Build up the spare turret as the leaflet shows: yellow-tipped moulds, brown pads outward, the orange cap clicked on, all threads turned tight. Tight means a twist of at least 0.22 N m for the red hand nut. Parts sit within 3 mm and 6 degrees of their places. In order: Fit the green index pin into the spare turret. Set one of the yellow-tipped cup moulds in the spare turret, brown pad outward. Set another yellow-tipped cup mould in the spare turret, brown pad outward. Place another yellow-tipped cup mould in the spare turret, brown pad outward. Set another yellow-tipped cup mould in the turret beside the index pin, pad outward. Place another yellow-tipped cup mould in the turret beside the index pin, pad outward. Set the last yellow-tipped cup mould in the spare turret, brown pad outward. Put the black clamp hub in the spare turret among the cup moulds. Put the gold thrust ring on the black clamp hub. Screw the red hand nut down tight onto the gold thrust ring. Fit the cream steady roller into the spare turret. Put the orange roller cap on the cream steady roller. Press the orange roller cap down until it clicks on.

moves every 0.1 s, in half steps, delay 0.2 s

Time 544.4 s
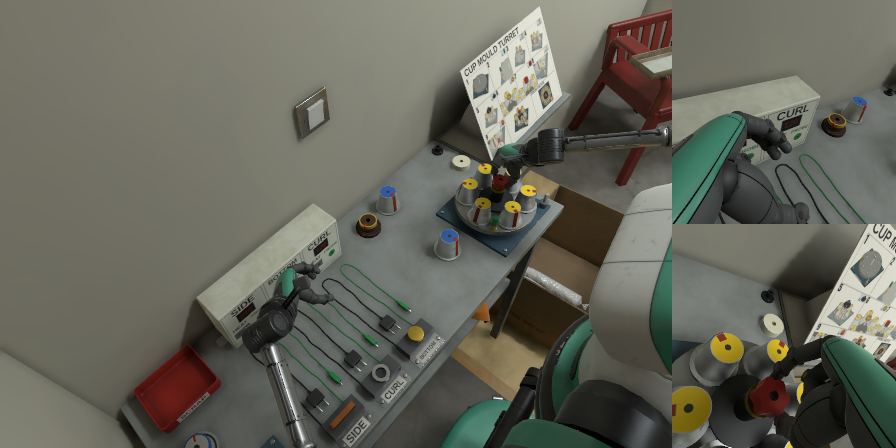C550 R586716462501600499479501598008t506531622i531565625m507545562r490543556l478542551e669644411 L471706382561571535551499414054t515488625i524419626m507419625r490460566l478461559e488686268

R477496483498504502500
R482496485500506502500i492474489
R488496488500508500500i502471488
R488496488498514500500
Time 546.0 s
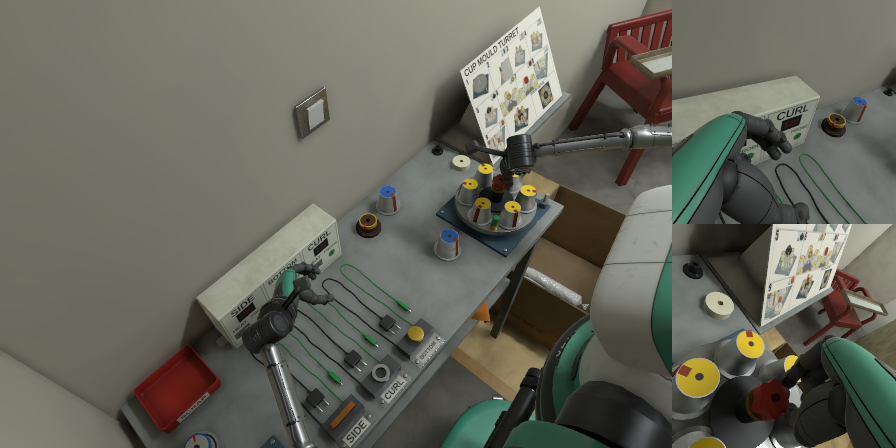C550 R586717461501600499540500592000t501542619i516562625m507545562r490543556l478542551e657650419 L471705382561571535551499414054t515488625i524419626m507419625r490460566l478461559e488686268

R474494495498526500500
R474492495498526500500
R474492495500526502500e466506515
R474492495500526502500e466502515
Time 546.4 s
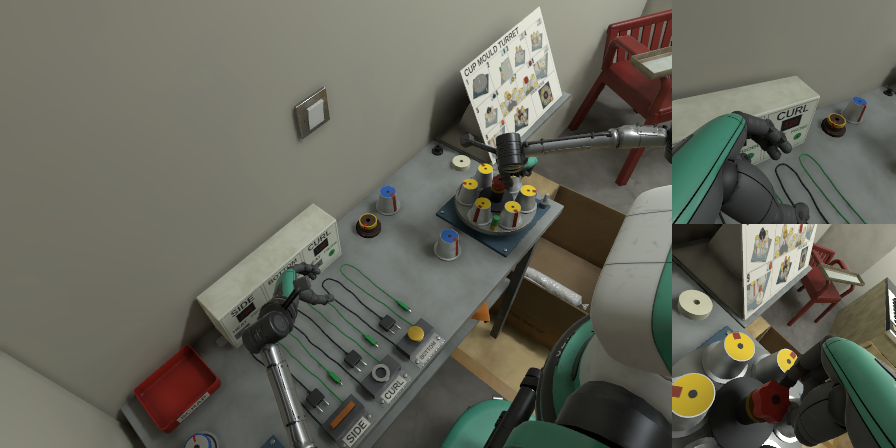C550 R586717460501600499558500582000t500545618i516561624m507545562r490543556l478542551e652652422 L471705382561571535551499414054t515488625i524419626m507419625r490460566l478461559e488686268

R474492497498526502500t517512495
R472492501498526502500t516515494i506469485
R472492501500526502500
R472492501500526502500
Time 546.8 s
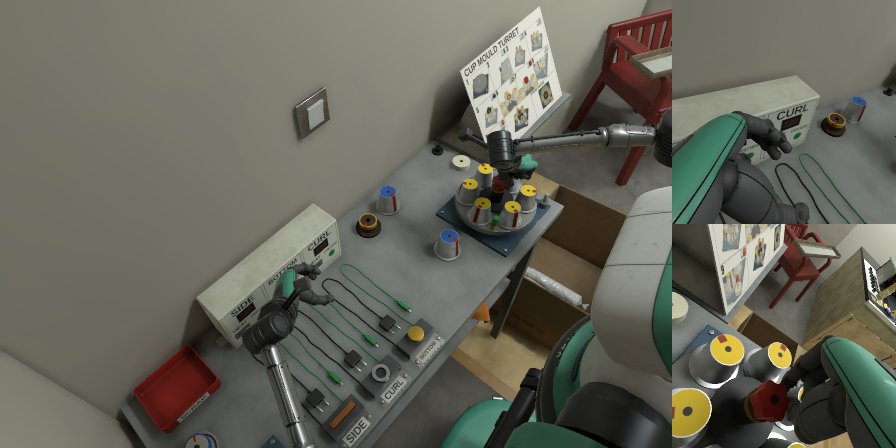C550 R587717460501600499573500568000t502549616i516559624m507545562r490543556l478542551e648653424 L471705382561571535551499414054t515488625i524419626m507419625r490460566l478461559e488686268

R472492503500526502500
R472492503500526502500t515511496
R472494503500526502500
R470494501498526502500t514507498
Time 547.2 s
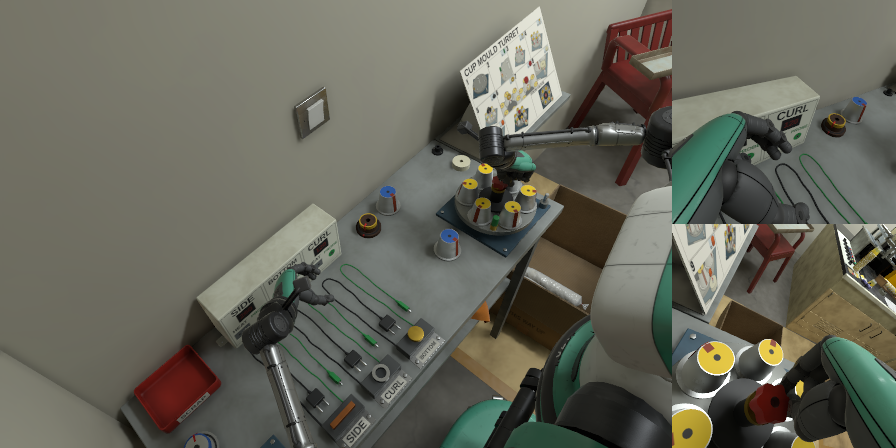C550 R587717460501600499585499552000t502552615i516558624m507545562r490543556l478542551e644654425 L471705382560571535551499414054t515488625i524419626m507419625r490460566l478461559e488686268

R472496499498526502500t511503500
R472496499500526502500
R472496499502526502500t511503500i506470484e470492509
R472498499500526502500e470484509
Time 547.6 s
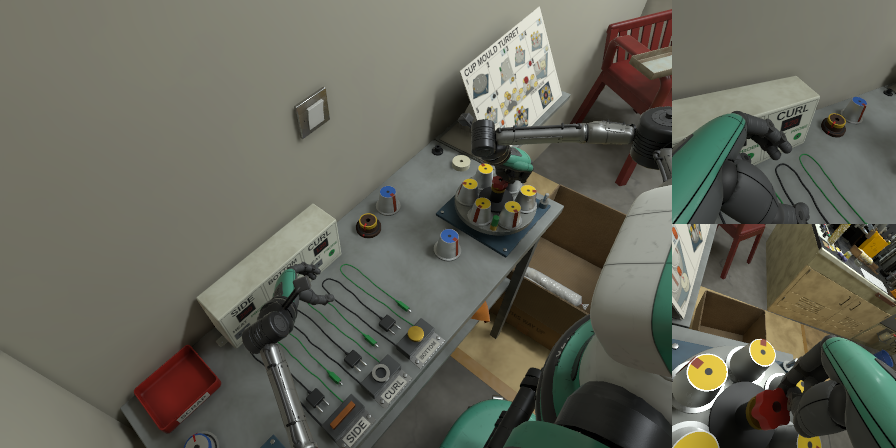C550 R586716460501600498594499533000t506559612i516557624m507547562r490543556l478542551e640655427 L471705382560571535551499414054t515488625i524419626m507419625r490460566l478461559e488686268

R472498499500524502500e470482509
R472498499500514502500e480494505
Re488502502
hold
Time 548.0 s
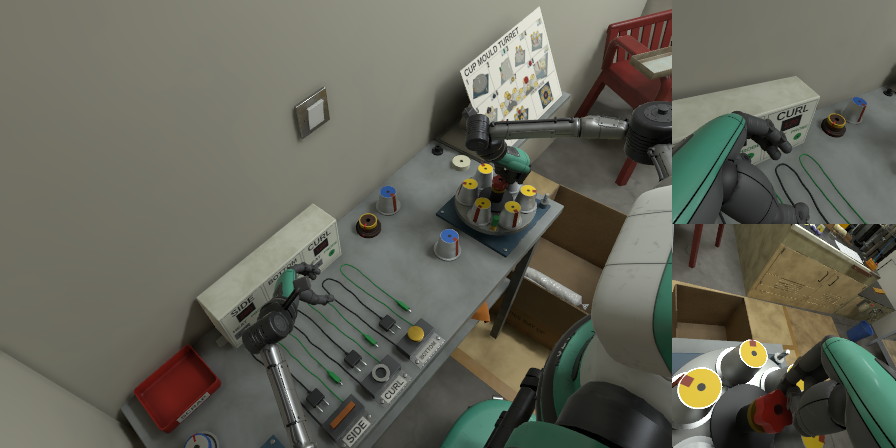C550 R587716460502600499599498514000t507559612i517557624m507547562r490543556l478542551e636653428 L471705382561571535551499414054t515488625i524419626m507419625r490460566l478461559e488685268

hold
R492500500500500500500
hold
hold
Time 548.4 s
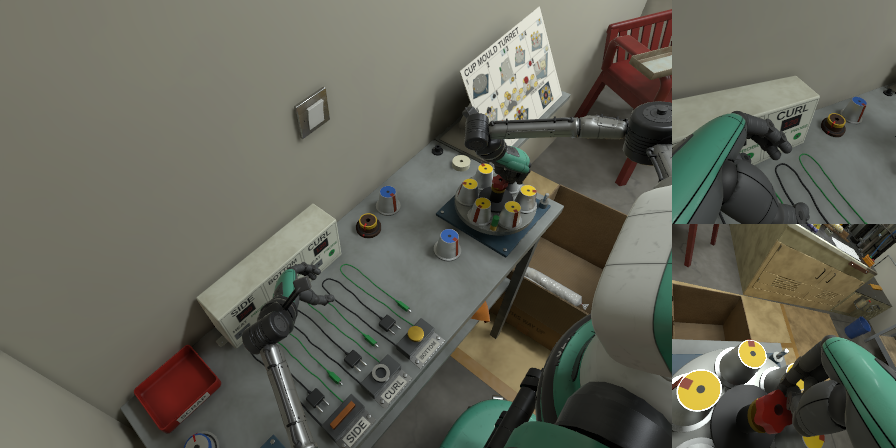C550 R587716460502600499599498513000t508559612i517556624m507547562r490543556l478542551e636653428 L471705382561571535551499414054t515488625i524419626m507419625r490460566l478461559e488686268

Rt509505499i505474486
R496500500500500500500
hold
Rt510508497i505475486
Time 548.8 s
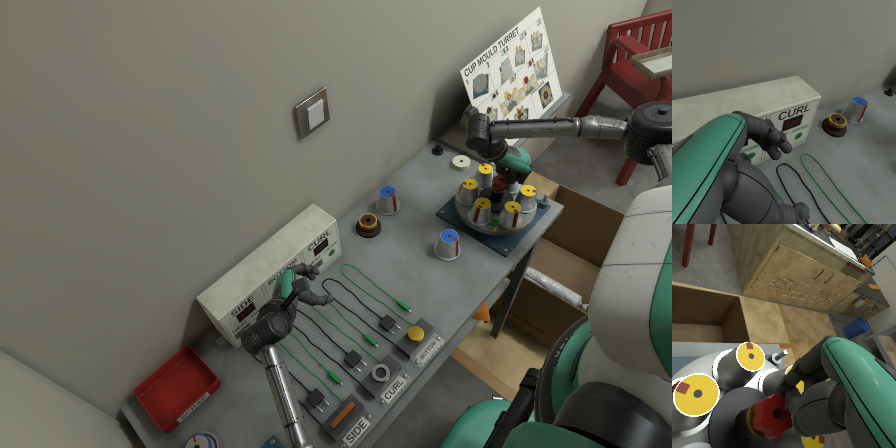C550 R588716460502600499599498513000t508558614i517552623m507547562r490543556l478542551e637653428 L471706382561571535551499414054t515488625i524419626m507419625r490460566l478461559e488685268

Rt509508496i505477487
Ri506477487
R498500500500500500500t508508495
Ri506477488
Rt508509494
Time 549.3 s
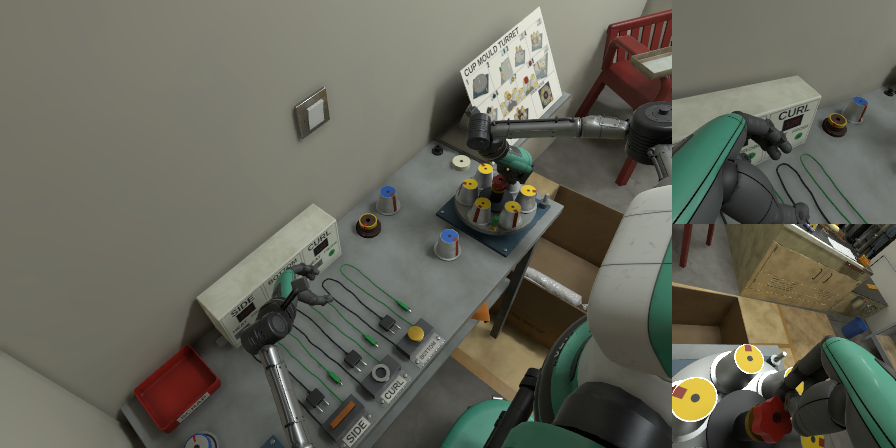C550 R589716460503600499599497512000t508556615i517549623m507546562r490543556l478542551e637653427 L471706382561571535551499414054t515488625i524419626m507419625r490460566l478461559e488685268

Ri507480489
Rt507509494i507480489
R478496499500498502500t506503497i505486494m500499502r500500501l501499501
R458494495500498506500t502484504i503508503m500500504r500497503l501498503
R456496495t502464507i501527506m500497508r500497506l501498505
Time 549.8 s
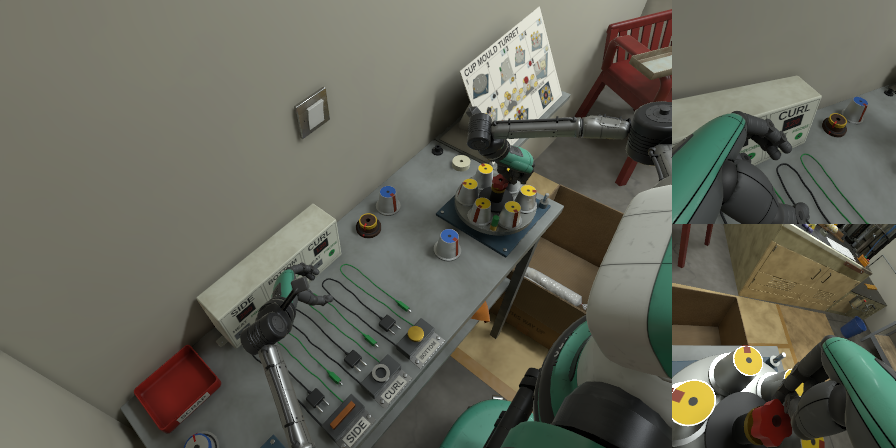C550 R589717461503600499599497512000t508554614i518546623m507545562r490543556l478542551e638653427 L471706382561571535551499414054t515488625i524419626m507419625r490460566l478461559e488685268

Rt501458508i502527504m499499507r500499505l501498507
Rt503450510i501524502r500500504l500499505
Rt503445511i499509499m500500506r500500502l500499504
Rt504441511i498503498m500500505r500500502
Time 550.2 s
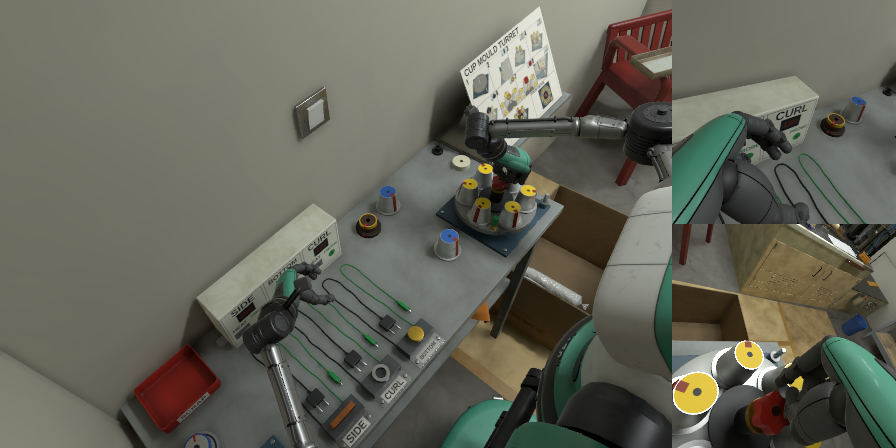C550 R587716460502600498599498511000t510553609i518574629m506544569r490540562l479539557e636653428 L472705382561571535551499414054t515488625i524419626m507419625r490460566l478461559e488685268

Rt507435509r500500502
Rt511434508r500500502
Rt513435506i499501498r500500502
Rt516437505
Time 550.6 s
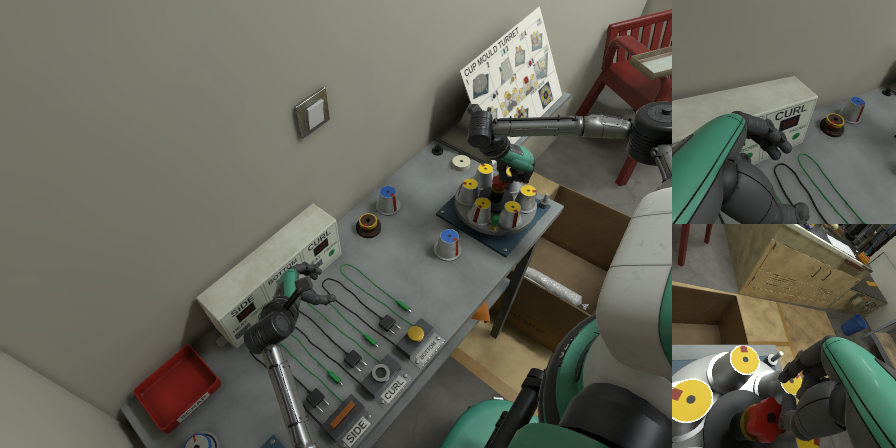C550 R589715460502600498599498511000t510547613i517578628m506544574r490540565l478539560e637653428 L472705382560571535551500414054t515488625i524419626m507419625r490460566l478461559e488685268

Rt519438505i499498499
R458512503500488504500t520441505
R460512501500474506500t521442505
R460514503500450506500t522444505
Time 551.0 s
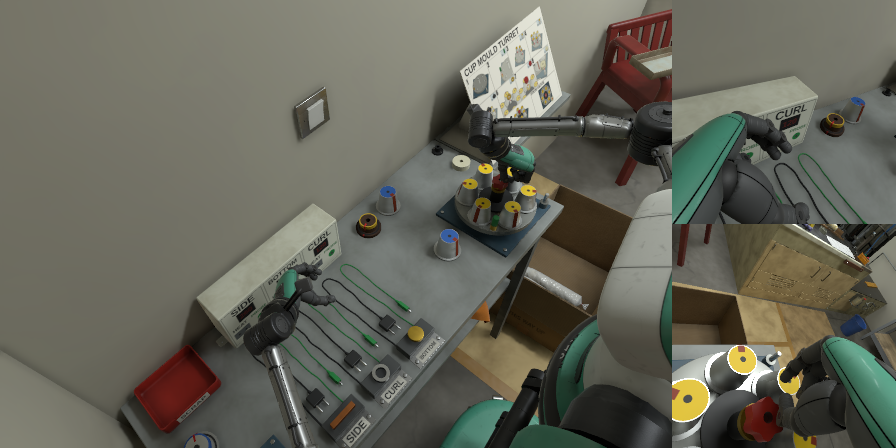C550 R589714459502600498599498511000t512548616i516578626m506544574r490540566l479539560e637653428 L472705381560571536551500414054t515488625i524419626m507419625r490460566l478461559e488685268

R462512507500424506500t520444505i500500499
R460512507500404504500t518444505
R460514505500394504500t515445505
R458514501498388504500t520446504i499500500
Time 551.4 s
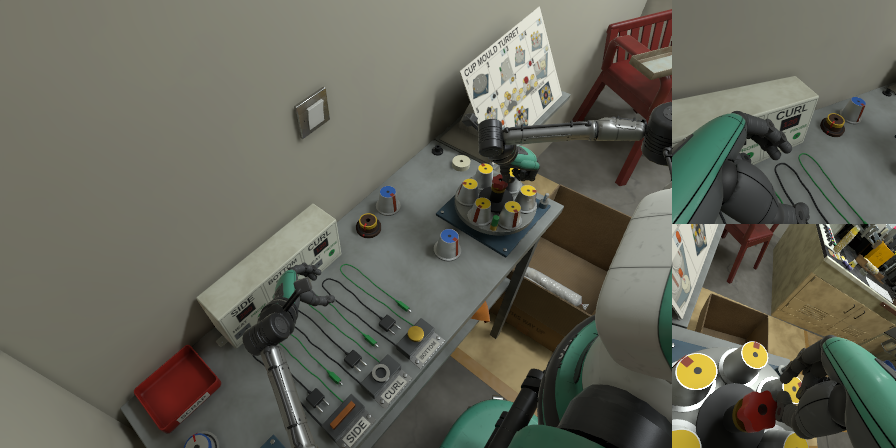C550 R589714459502600499587499549000t514548617i516577626m506544574r490540566l479539560e643652426 L472705381560571536551500414054t515488625i524419626m507419625r490460566l478461559e488685268

R460516497498386504500t524449503
R480508501500392500500t509486499
R498500498500392502500t488514502e582484443
R508498496500392504500t484519502
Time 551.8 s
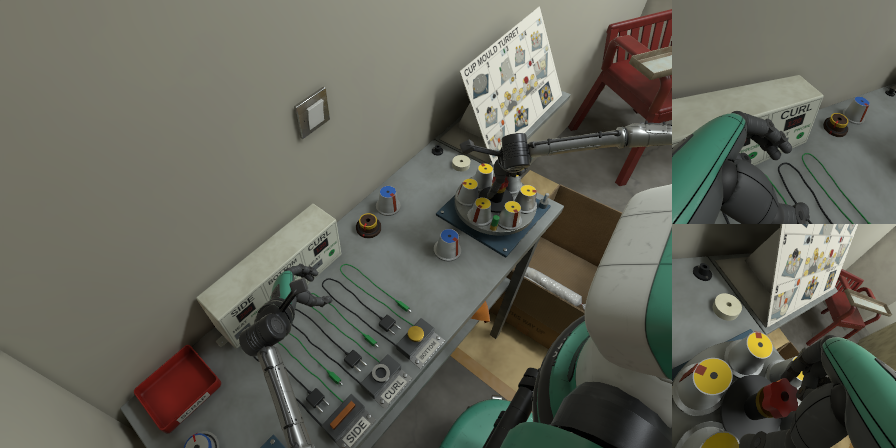C550 R582716460501600498527502596049t532496622i515577625m506544574r490540566l479539560e656649420 L469706381561571536552499414054t515488625i524419626m507419625r490460566l478461559e488686267

R508498498500392504500t489507501i500499500e562490446
R500496500502402504500t495500500i500495500
R496498500502416504500t498503500i500499500
R498502498500446502500t499503500
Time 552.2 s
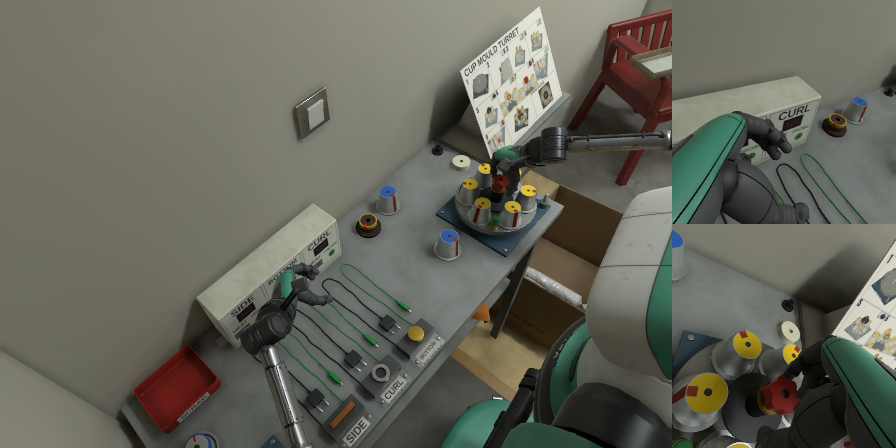C550 R584716459501600498454502589035t516511625i515577625m506544574r490540566l479539560e671647409 L471705382561571536551499414054t515488625i524419626m507419625r490460566l478461559e488686268

R498498500500476502500t500504500
Rt500505500
hold
Rt500505500
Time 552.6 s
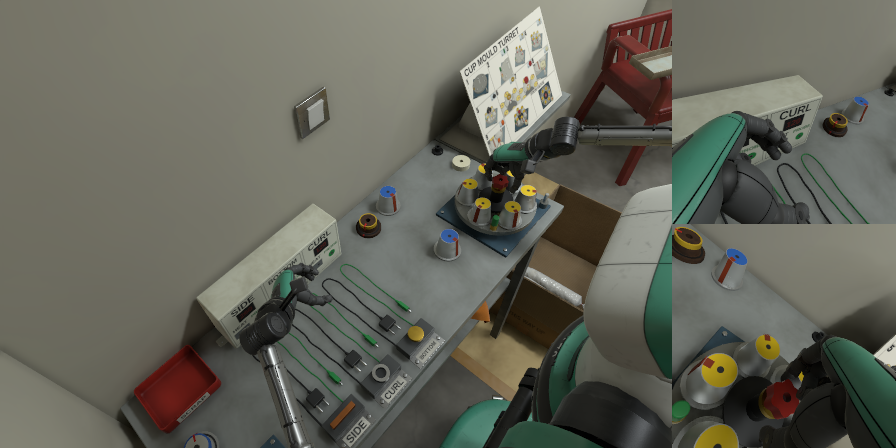C550 R583716460501600499428501569032t515513625i515577625m506544574r490540566l479539560e674645406 L470706382561571535551499414054t515488625i524419626m507419625r490460566l478461559e488685268

Rt500505500
Rt500505500
Rt500505500
Rt500505500
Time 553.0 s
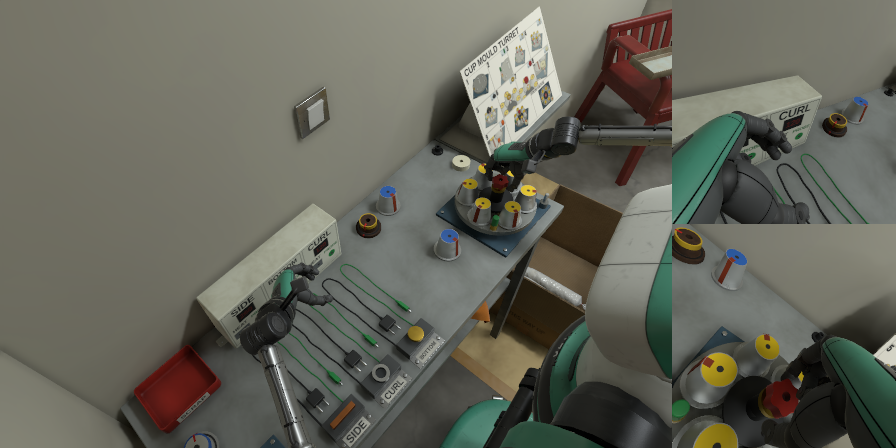C550 R583716460500600499428501569026t515519625i515577625m506544574r490540566l479539560e674645406 L470706382561571535551499414054t515488625i524419626m507419625r490460566l478461559e488685268

Rt500505500
Rt500505500
Rt500505500
Rt500506498i501493499m500500499r500500499l500500499
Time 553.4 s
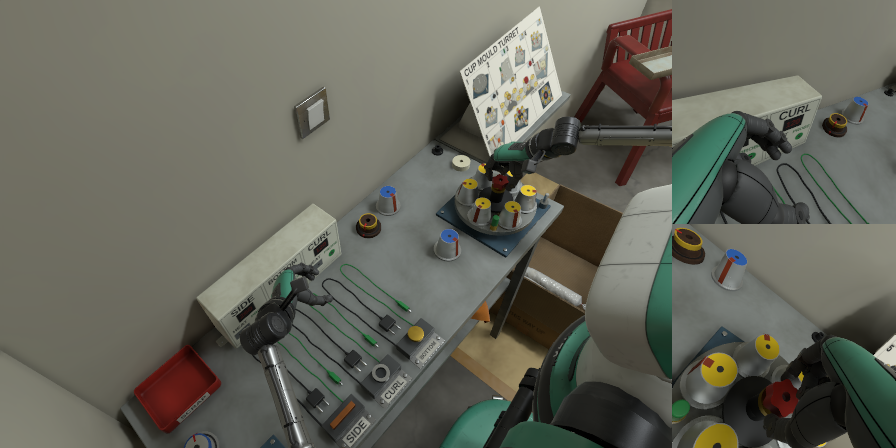C550 R584716459500600499428501569020t515525625i515577625m506544574r490540566l479539560e674645406 L470706382561571535551499414054t515488625i524419626m507419625r490460566l478461559e488685268

R500500504502510500500t501518494i502481496m500500497r500500497l501500498
R498500508502520500500t503529488i504470491l501500497
R498500508502524500500t503533487i504469490m500500497r500500497
R498498506502526500500t504535486i504470490m500500497r500500497l501500497
R500498506502528500500t505536486m500500497r500500497
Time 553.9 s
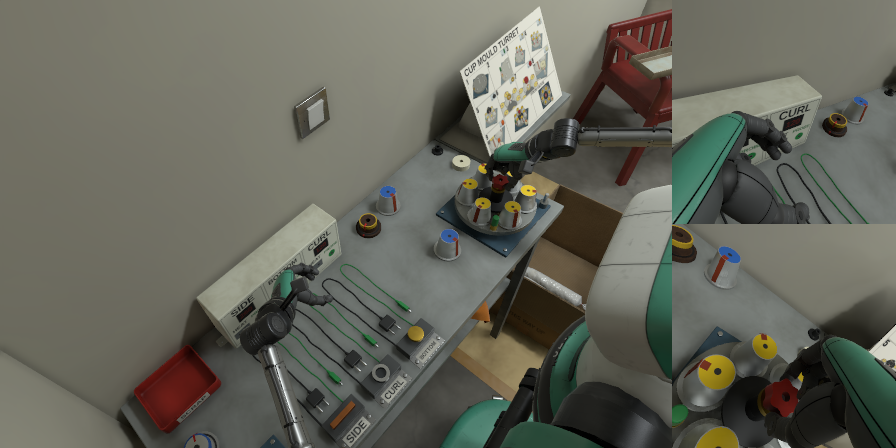C550 R583716460500600499433501574017t515526624i516573625m506544572r490540564l479539558e674645406 L470706382561571535551499414054t515488625i524419626m507419625r490460566l478461559e488685268

R500498506500530500500t507535486m500500497r500500497l501501497
R500498506500524500500m500500497r500500497
R500498506500516500500t510535486m500500497l500500498
R502498506502512500500i500472490m500500497r500501497l500500498
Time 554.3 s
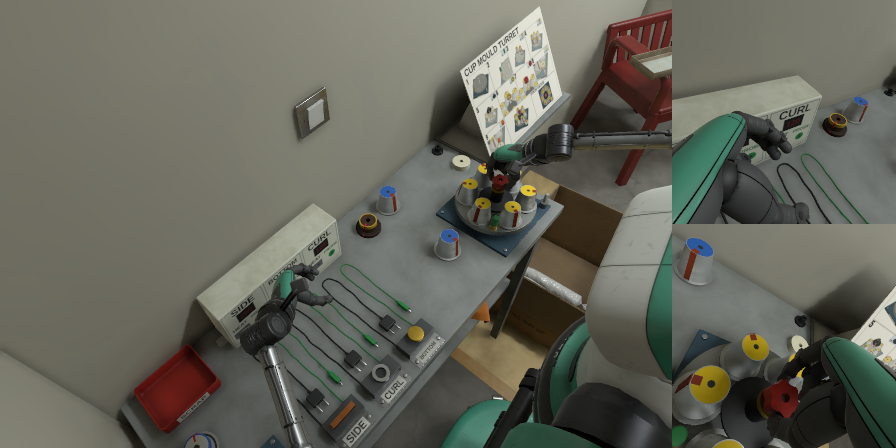C550 R583716460500600499448501585017t511526624i519571625m506544568r490540560l479539555e672646407 L470706382561571535551499414054t515488625i524419626m507419625r490460566l478461559e488685268

R502498506502510500500t513535486m500500497
R500500502500500500500
Rt515535486m500501498r499501499l500501499
hold
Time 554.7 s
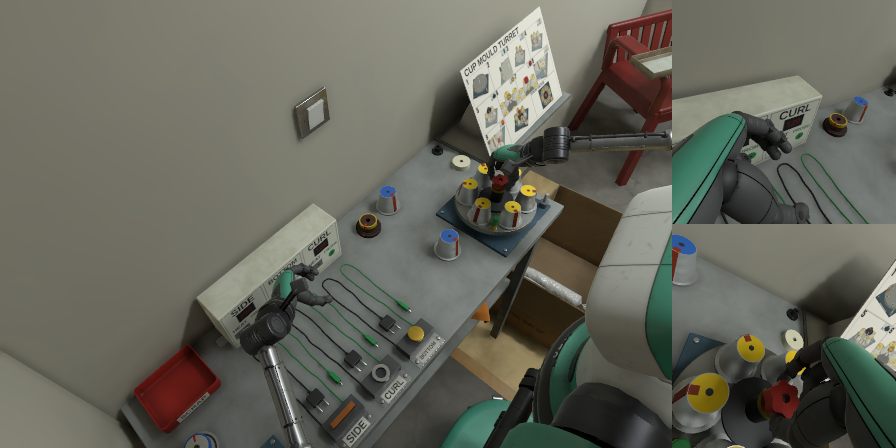C550 R583716460500600500455500589017t509526624i518571625m506544564r490541557l479539552e672646408 L470706382561571535551499414054t515488625i524419626m507419625r490460566l478461559e488685268

hold
Rt516535486r500502499l500501499
Rt515534487i501473491r500501499
R502500504t508517496i500487497
R504500508t499500500i501500500r500499501l500499501
Rt500499500i501501500r500499501
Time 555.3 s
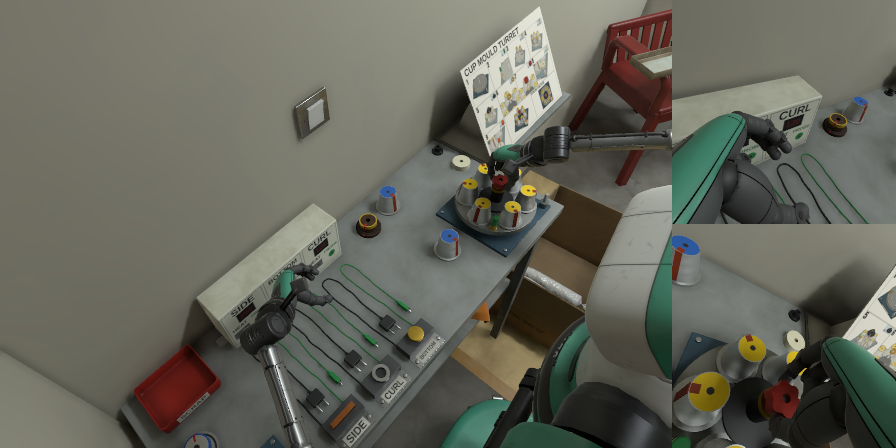C550 R583716460500600499453501588018t510526624i517571625m506545563r490543556l478541551e672646408 L470706382561571535551499414054t515488625i524419626m507419625r490460566l478461559e488685268

Rt500499500i500502500
Rt500500499i500502500
R500500502t500498499i500503500
Rt502491499i499507500m500499505r500499504l501499503
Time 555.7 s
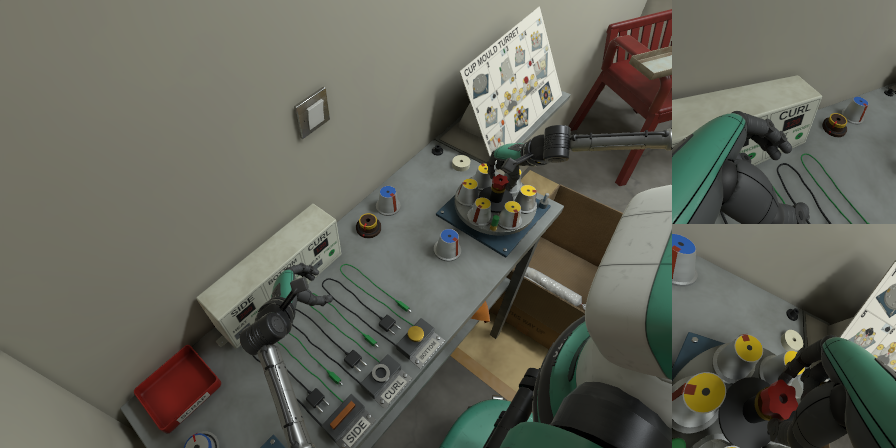C550 R583716461500600499454501589022t510522624i518573625m506545563r490541557l478540552e672646408 L470706382561571535551499414054t515488625i524419626m507419625r490460566l478461559e488685268

Rt504490500i498506500m500498507
Rt505494500i498503500m500499508
Rt503500500i498499500m500500506r500500505l500501504
Rt501501500i499500500m500500504
